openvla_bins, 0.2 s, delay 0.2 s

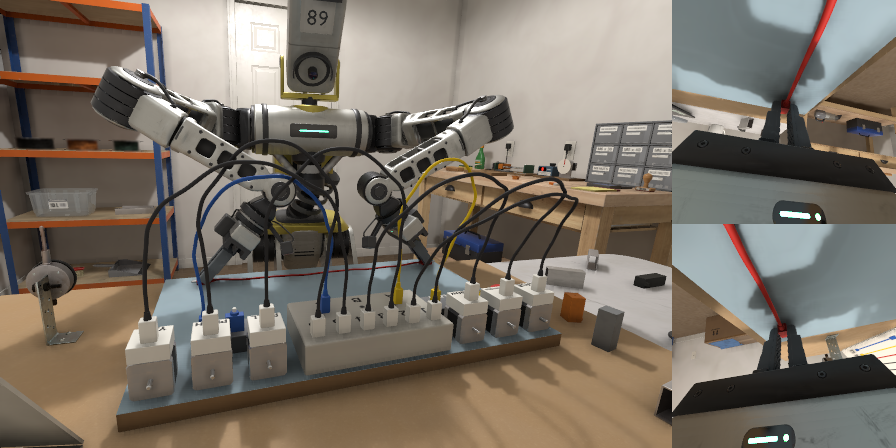R -241 95 659, -64 77 -3, 31 22 -93, 11. L 201 76 804, 59 72 37, -31 -22 93, 11. Base. Camera 285, 3 -97 -22

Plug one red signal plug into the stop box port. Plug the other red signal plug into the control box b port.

130 116 126 123 137 121 0 127 116 125 119 120 131 0 128 128 128
